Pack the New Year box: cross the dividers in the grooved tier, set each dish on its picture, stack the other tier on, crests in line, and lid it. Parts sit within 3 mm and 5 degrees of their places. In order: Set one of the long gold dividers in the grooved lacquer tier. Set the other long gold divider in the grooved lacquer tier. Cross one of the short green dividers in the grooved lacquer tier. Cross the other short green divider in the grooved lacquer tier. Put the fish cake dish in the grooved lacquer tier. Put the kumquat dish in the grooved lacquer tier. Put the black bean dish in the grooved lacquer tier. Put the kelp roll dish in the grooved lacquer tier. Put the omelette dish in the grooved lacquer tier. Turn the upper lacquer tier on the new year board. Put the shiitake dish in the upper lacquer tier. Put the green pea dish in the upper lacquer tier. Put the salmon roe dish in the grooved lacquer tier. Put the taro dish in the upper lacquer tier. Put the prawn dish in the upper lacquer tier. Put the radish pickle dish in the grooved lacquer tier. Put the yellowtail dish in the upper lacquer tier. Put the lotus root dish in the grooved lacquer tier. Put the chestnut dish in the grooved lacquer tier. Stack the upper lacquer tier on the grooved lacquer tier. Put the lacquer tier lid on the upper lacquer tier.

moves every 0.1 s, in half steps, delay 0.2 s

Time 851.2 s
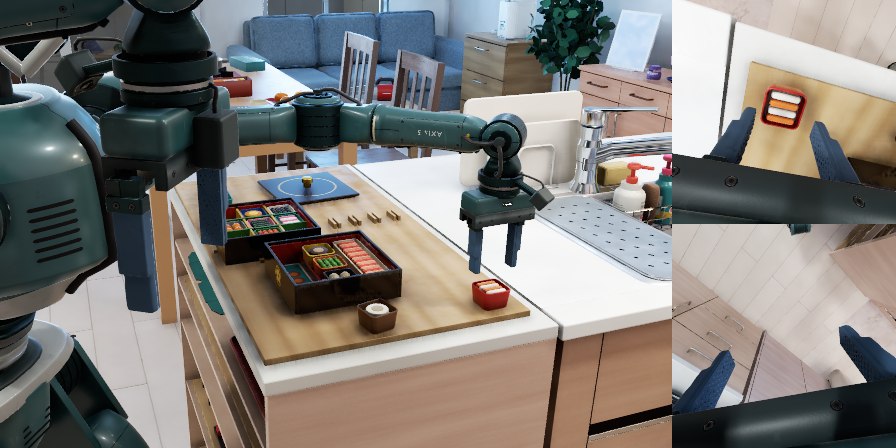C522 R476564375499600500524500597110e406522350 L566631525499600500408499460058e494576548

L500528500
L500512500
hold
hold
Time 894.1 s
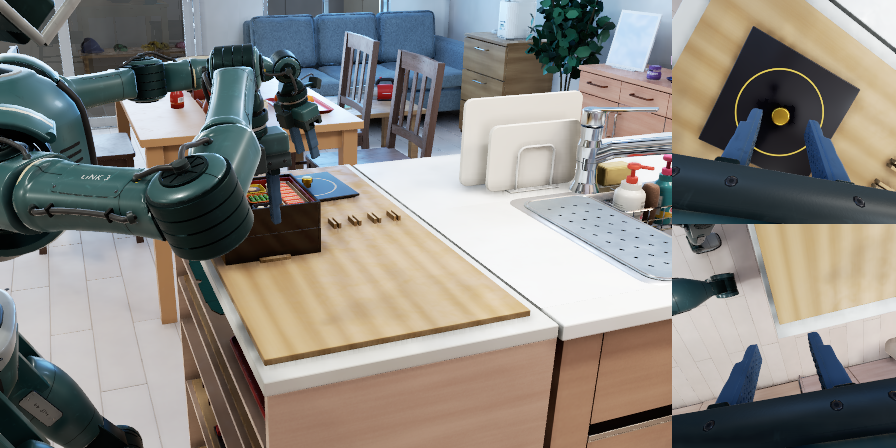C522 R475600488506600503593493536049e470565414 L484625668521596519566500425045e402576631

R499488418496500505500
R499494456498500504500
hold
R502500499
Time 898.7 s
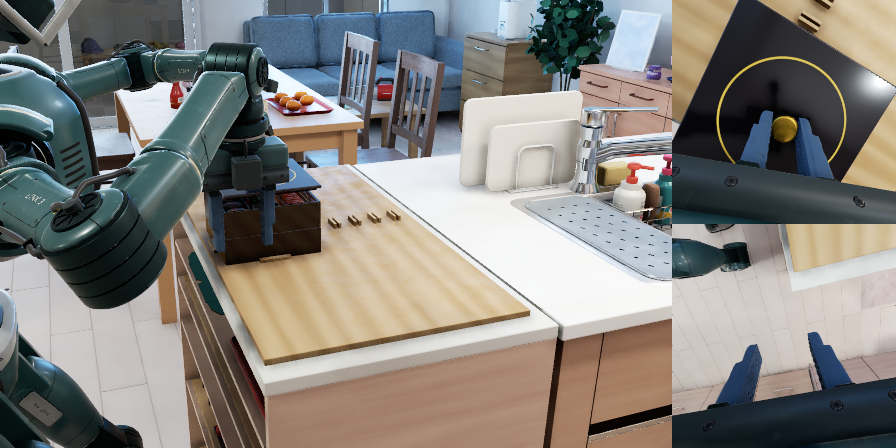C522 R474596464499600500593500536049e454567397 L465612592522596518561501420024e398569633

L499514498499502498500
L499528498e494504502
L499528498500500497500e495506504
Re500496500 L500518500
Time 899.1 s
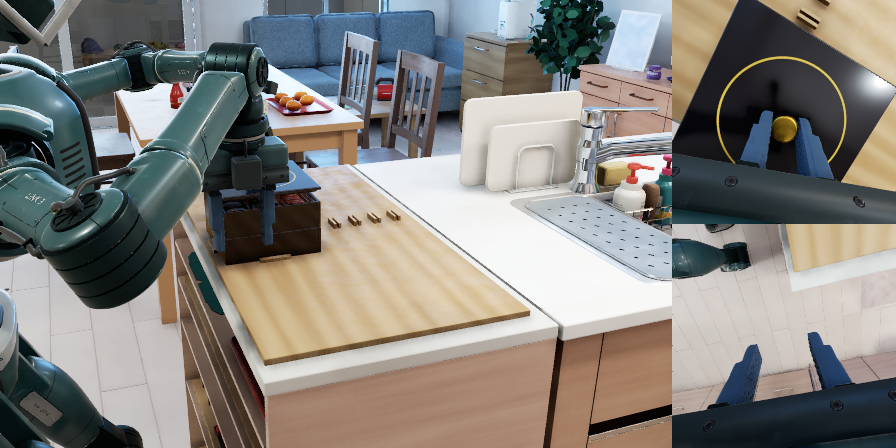C522 R474596464499600500593500536049e454567397 L464613592522596518560501420024e398570633

L500512500
L500510500
hold
hold
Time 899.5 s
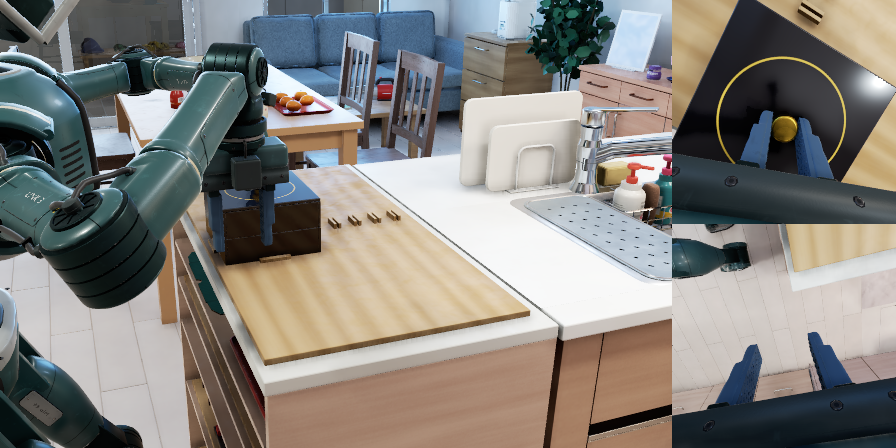C522 R474596464499600500593500536049e454568397 L464618592524595518560500420024e397572633

L500500500
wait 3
L500500500500500500520
hold
hold
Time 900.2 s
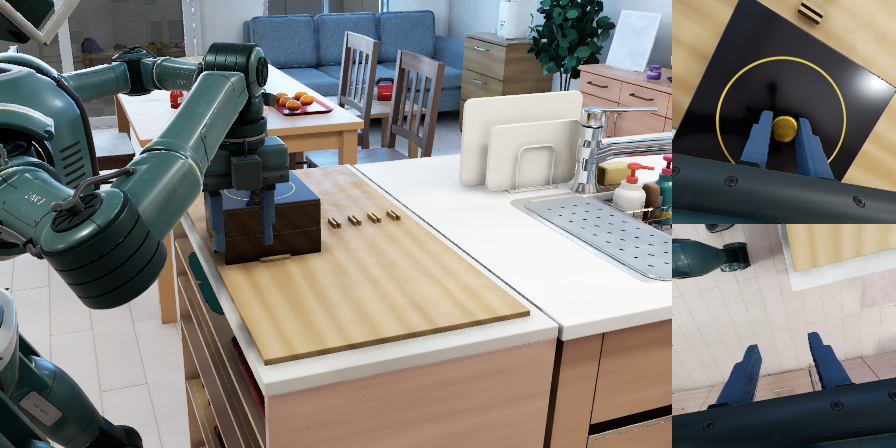C522 R474596464499600500593500536049e454567397 L464618592524595518560500420025e397572633

hold
L500498500
L502472499
L500438500
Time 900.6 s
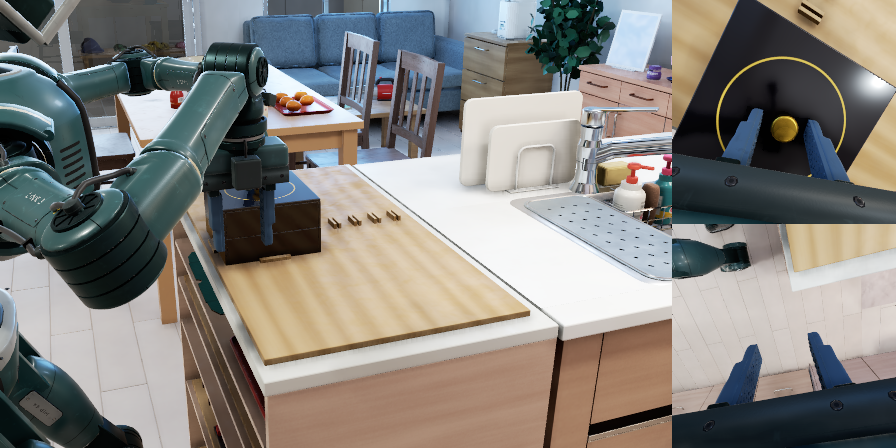C522 R474596464499600500593500536049e454567397 L464618592524595518560500420044e397572633

L482420506497500502500
L457418512493500508500
L420440523490500513500
L388466531486500518500
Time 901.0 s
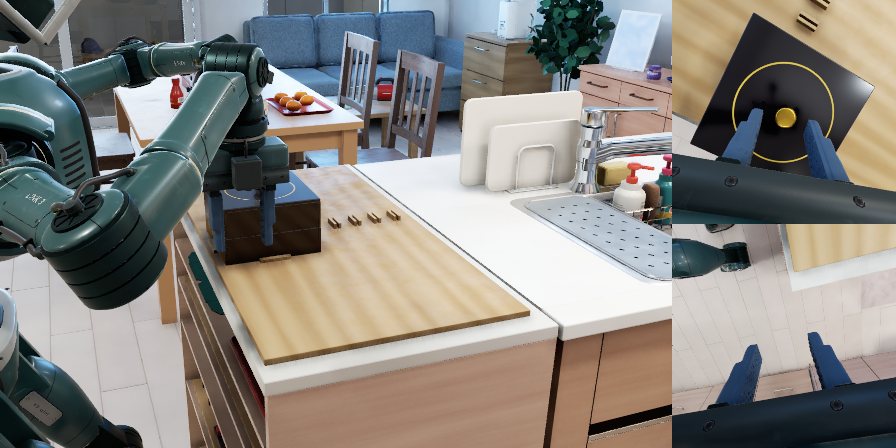C522 R474596464499600500593500536049e454567397 L462605592522596516560500420044e396568633

L370480537486500521500
L367482536486500521500
L381486531487500520500
L402488526488500517500
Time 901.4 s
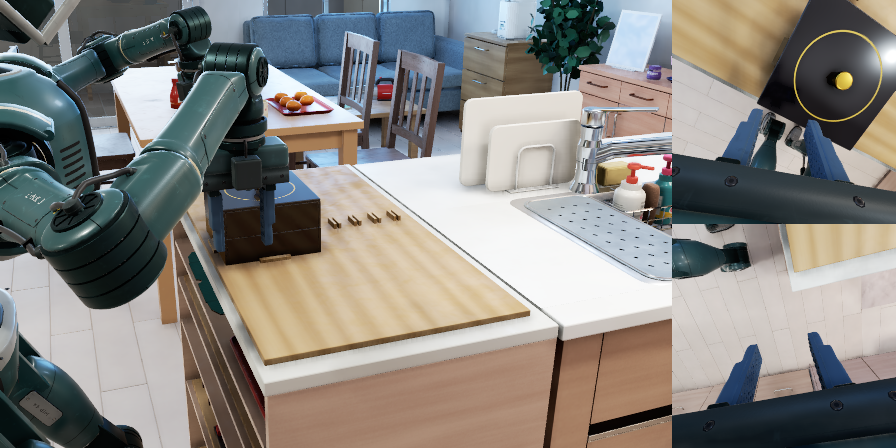C522 R474596464499600500593500536049e454568397 L438597599510599507560499420044e379566639

L440494517491500512500
L478498507
hold
hold
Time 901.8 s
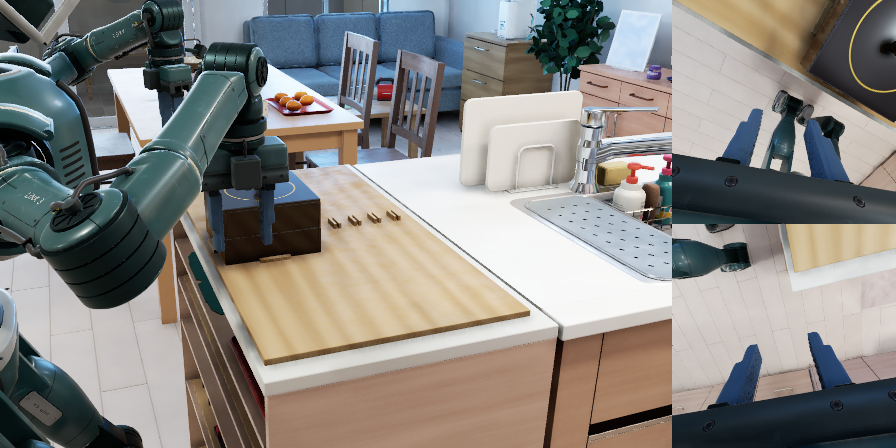C522 R474596464499600500593500536049e454567397 L421595604501600500560499420044e361568641

hold
hold
L500502500
hold
hold
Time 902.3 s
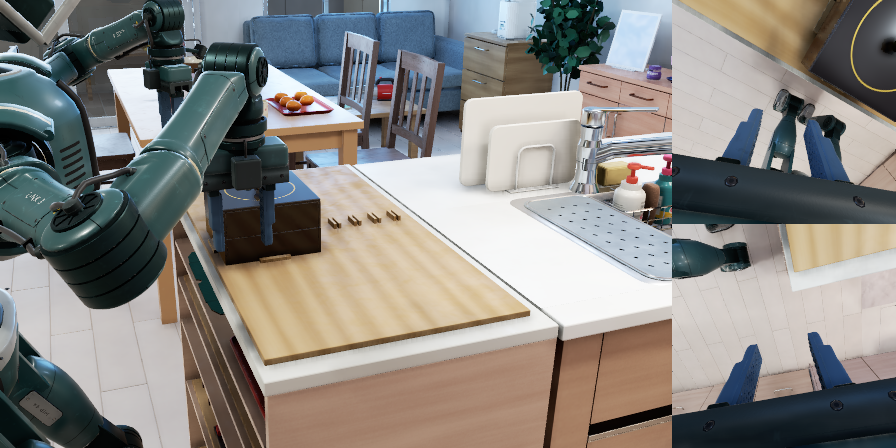C522 R474596464499600500593500536049e454567397 L421595604500600500560500420044e361568641

hold
hold
hold
hold
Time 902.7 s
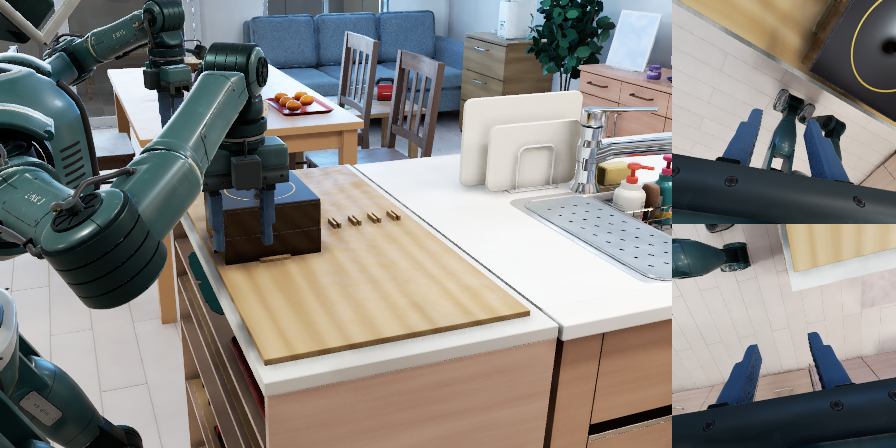C522 R474596464499600500593500536049e454567397 L421595604500600500560500420044e361568641

hold
hold
hold
hold
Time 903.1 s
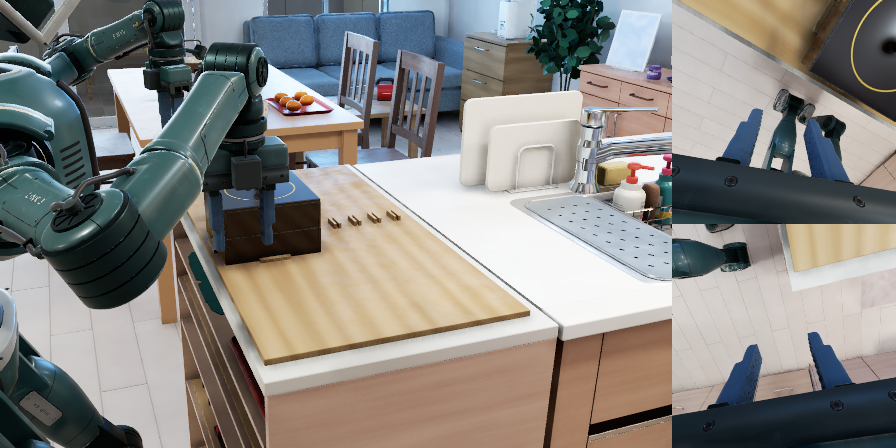C522 R474596464499600500593500536049e454567397 L421595604500600500560500420044e361568641

done
